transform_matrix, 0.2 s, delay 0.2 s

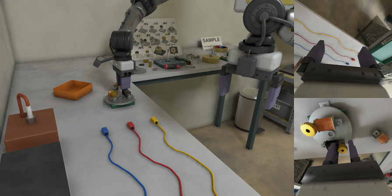R 368 -437 63, 0 0 -100, -35 -94 0, 31. L 444 67 190, 0 0 -100, 0 100 0, 94. Base. Camera 958 225 396, -68 -61 -41, -67 74 1
right matrix: 0.938 -0.346 0.001 0.368 -0.346 -0.938 -0.001 -0.437 0.001 0.000 -1.000 0.063; gripper: 0.031
left matrix: -1.000 0.000 0.000 0.444 0.000 1.000 0.000 0.067 0.000 0.000 -1.000 0.190; gripper: 0.094
base: 0.000 0.000 0.000

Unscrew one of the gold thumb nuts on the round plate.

right matrix: 0.285 -0.958 0.001 0.367 -0.958 -0.285 0.002 -0.437 -0.001 -0.002 -1.000 0.063
left matrix: -1.000 -0.001 0.000 0.444 -0.001 1.000 0.000 0.067 0.000 0.000 -1.000 0.190
